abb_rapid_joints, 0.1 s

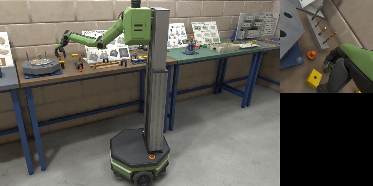R joints 39 25 65 -73 19, 641 -446 926, -8 -12 -99, 84 -54 0, 57, tips 15 11 124, 24 83 125, 6 82 125, -10 41 66. Torso joints 749. Base. Camera 293 1604 1472, -16 -90 -41, -99 16 3
MoveAbsJ [39.0,25.4,64.7,-73.3,19.1], vmax, fine, tool0;
g_MoveTo 56.6;
Set_thumb [15.4,10.8,124.1];
Set_index [24.1,82.6,125.2];
Set_middle [6.0,82.2,125.5];
Set_ring [-10.0,40.5,65.7];
Set_torso [748.9];
Set_base [0.0,0.0,0.0];

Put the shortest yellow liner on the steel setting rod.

MoveAbsJ [38.6,25.0,63.9,-72.2,19.4], vmax, fine, tool0;
g_MoveTo 56.3;
Set_thumb [15.4,10.6,124.1];
Set_index [24.1,82.5,125.2];
Set_middle [6.0,82.1,125.4];
Set_ring [-10.0,40.7,65.6];
Set_base [-0.2,0.0,0.0];
